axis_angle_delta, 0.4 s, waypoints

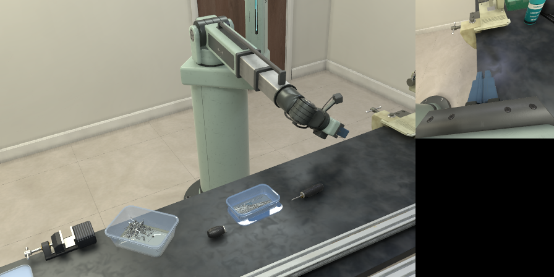R 470 582 58, -58 54 -60, 68 73 0, 4. Camera 1733 593 792, -80 -31 -52, -32 94 -7

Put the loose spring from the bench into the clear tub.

position: 5.9 -2.9 5.0; rotation: 0.00 0.05 -1.00 9.1; gripper: 0.6
